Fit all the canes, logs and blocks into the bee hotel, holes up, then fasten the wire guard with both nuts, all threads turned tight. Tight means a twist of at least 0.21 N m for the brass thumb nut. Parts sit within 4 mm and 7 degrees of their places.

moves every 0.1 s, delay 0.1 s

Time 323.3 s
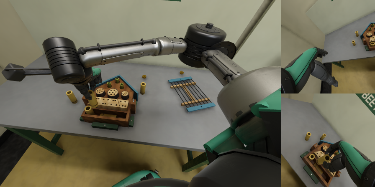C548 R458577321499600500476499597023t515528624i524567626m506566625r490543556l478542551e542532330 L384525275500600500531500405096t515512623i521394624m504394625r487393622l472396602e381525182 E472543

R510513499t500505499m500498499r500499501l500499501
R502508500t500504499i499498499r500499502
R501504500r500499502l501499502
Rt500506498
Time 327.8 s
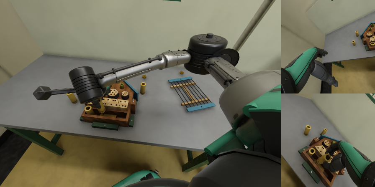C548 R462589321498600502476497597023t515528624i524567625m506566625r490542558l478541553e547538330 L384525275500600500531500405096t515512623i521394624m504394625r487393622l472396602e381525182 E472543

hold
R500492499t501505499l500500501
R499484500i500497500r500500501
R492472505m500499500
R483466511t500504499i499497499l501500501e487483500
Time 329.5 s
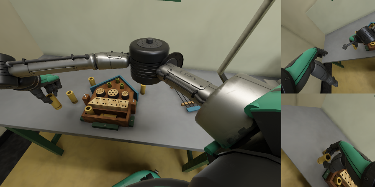C548 R413591325497600497476502597022t515529624i524567625m506565625r490543557l478542551e506539316 L384525275500600500531500405096t515512623i521394624m504394625r487393622l472396602e381525182 E472543

R501526499
R500515499t501509497r500500499
R500507500t501508498i499494499
Rt501506499i499495499m500498500e501508498
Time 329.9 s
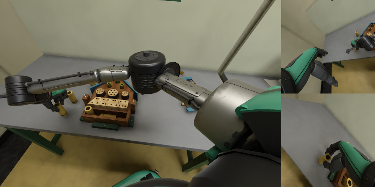C548 R413603324497600497476502597023t515529624i524568626m506565625r490543556l478542551e506545315 L384525275500600500531500405096t515512623i521394624m504394625r487393622l472396602e381525182 E472543

R501501500r500500501
hold
R500500500t500504499i499497499m501499499r500499502l501499501
Rr500499502l501499502
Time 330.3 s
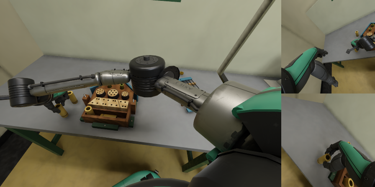C547 R413605324497600497476502597023t515528624i524568626m506566625r490543557l478542551e506547315 L384525275500600500531500405096t515512623i521394624m504394625r487393622l472396602e381525182 E472543

Rt500503499r500499503l501499503
Rt501504499m500499500
R500500500t501505499i500496499
R500503500t501507499
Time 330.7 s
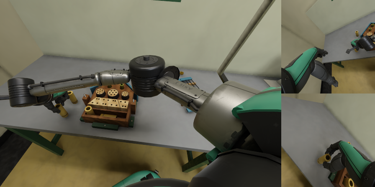C547 R413605325497600497476502597024t515528624i523567625m507566625r490542560l479540554e506547314 L384525275500600500531500405096t515512623i521394624m504394625r487393622l472396602e381525182 E472543

R500506500t501507498m500498499r500500499l500500499
R500506500
R500505500t501506498
Rt501506499
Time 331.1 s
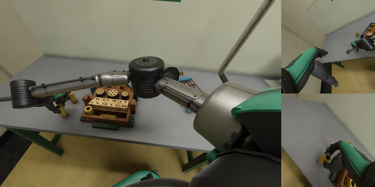C547 R413607325497600497476502597023t515528624i524567625m507566625r490542559l478540554e506548314 L384525275500600500531500405096t515512623i521394624m504394625r487393622l472396602e381525182 E472543

R500502500t501508498i499495499m500497499r500501499l500501499
Rt501509498i499494499r500501498
Rl500501498
Rt501508498r500501498
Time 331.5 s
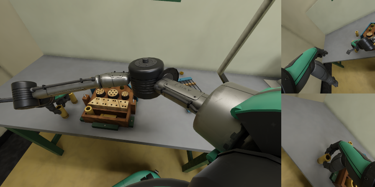C547 R413608325496600497476502597023t515528624i524567625m507566625r490542558l478541553e506549314 L384525275500600500531500405096t515512623i521394624m504394625r487393622l472396602e381525182 E472543

Ri499495499
Rt501506499i499496499m500498500
Rt500502500i500499500m500499500r500500501
Rt500499500i500501500m500501500r500499501
Rt500499500m500502500
Rt500498500i500502500m500502500
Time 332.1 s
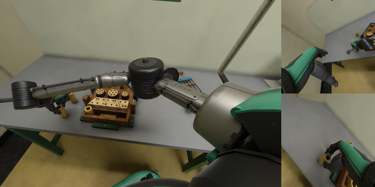C547 R413608325496600497476502597025t515527624i524568626m507566625r490543557l478541551e506549314 L384525275500600500531500405096t515512623i521394624m504394625r487393622l472396602e381525182 E472543

Rt500498500i500503500m500503500
Rt500495500i500506500m500506500r500500501l500500501
Rt500489500i500510500m500511500r500499504l500499503
Rt500489500m500510500
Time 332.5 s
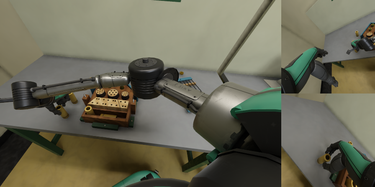C547 R413608325497600497476502597034t515523624i524573626m507571625r490542558l478541552e506549314 L384525275500600500531500405096t515512623i521394624m504394625r487393622l472396602e381525182 E472543

Rr500500504l501498505
Rr499500503l501500503
Rl500500503
Rr500500502l500500502
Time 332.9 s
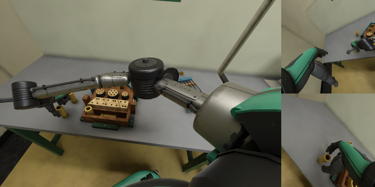C547 R413608325497600497476502597051t515514624i524580626m507580625r490541563l478540557e506549314 L384525275500600500531500405096t515512623i521394624m504394625r487393622l472396602e381525182 E472543

hold
Rr500500501
Rr500499501l501500501
hold
R501498499r500499501
R501492500
R501483500
R501469500501500499500
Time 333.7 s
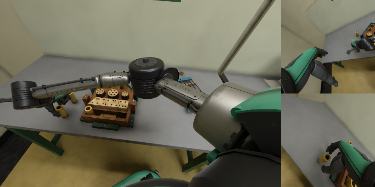C547 R413607325496600497476502597051t515514624i524580626m507580625r490540566l479540559e506548314 L384525275500600500531500405096t515512623i521394624m504394625r487393622l472396602e381525182 E472543

R501458500
R500456500502500498500e496477503
R500462500502500497500e494478500
R500473500e495484499
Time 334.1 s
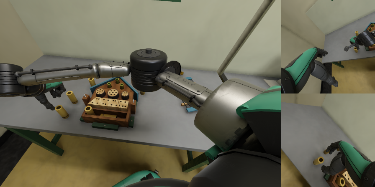C548 R414592325498600499476501597051t515514624i524580626m507580625r490540566l479540559e506542316 L384525275500600500531500405096t515512623i521394624m504394625r487393622l472396602e381525182 E472543

R500482500
R500492500500500499500
hold
R500500500
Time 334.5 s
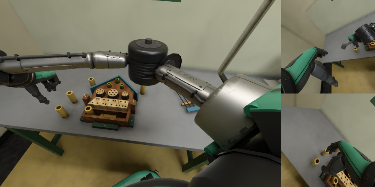C547 R413584325500600500476500597051t515514624i524580626m507580625r490540566l479540559e504537315 L384525275500600500531500405096t515512623i521394624m504394625r487393622l472396602e381525182 E472543

hold
R500501499t500503500i500497500m500497500
R499507499i499498500m500499500
R498515499t500508499i499496499m500497499r500500498l500500499
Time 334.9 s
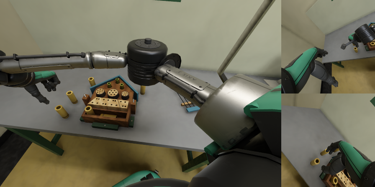C548 R413584325500600500476500597049t515515624i524578626m507579625r490540566l479540559e504537315 L384525275500600500531500405096t515512623i521394624m504394625r487393622l472396602e381525182 E472543

R498526499t500501500i500499500m500499500r500500501l500499500
R498531499501500501500t500504500i500497500m500497500r500500499
R499526500t500499500i501500500m500499500r500500501
R499515500t500499500m500499500
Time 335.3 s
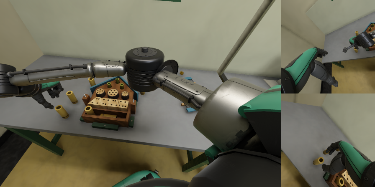C548 R413595324500600501476500597042t515519624i524575626m507576625r490540565l479539559e504542314 L384525275500600500531500405096t515512623i521394624m504394625r487393622l472396602e381525182 E472543

R500507500i500501500
hold
R500501500
hold
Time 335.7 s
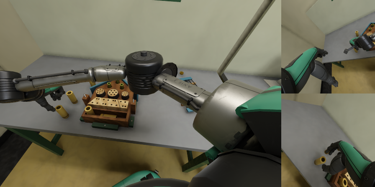C548 R412598324500600501476499597043t515518624i524576625m507576625r490540566l479539559e503544313 L384525275500600500531500405096t515512623i521394624m504394625r487393622l472396602e381525182 E472543

hold
R501500500
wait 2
R500505500
R500511500499500500500t500505500i500497500m500498500r500500499
R500516500t500502500i500498500r500500501
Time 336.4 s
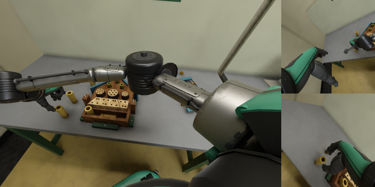C548 R412598324500600501476499597043t515518624i524576625m507576625r490540566l479539559e503544313 L384525275500600500531500405096t515512623i521394624m504394625r487393622l472396602e381525182 E472543

R500516500m500499500r500500501
R500513500t500506499i500497499m500497499r500500499l500501499
R500508500t500503500i500496500m500496500r500500499l500501500e498500499
R500504500t500504500i500498500m500498500
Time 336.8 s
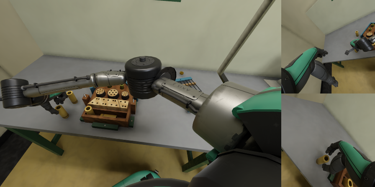C548 R412605324500600500476500597038t515521624i524574625m507574625r490540566l479539559e503548312 L384525275500600500531500405096t515512623i521394624m504394625r487393622l472396602e381525182 E472543

Rt500499501m500500501r500500501l500500501
Rt500501500i500499500m500499500
R500499500t500506499i500496500m500497500r500500498l501500498
Rt500504500m500496500r500501500l501500500
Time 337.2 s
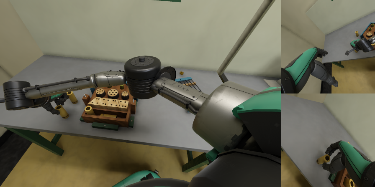C547 R412606324500600500476500597033t515523624i524571625m507572625r490540566l478539559e503547313 L384525275500600500531500405096t515512623i521394624m504394625r487393622l472396602e381525182 E472543

Rt500503500i500495500m500496500r500500501
Rt500499500i500499500m499500500r500500501
Rt501506498i500498499m500498499r500500499l500500499
Rt501512497i499496499m500496498r500500497l500500497
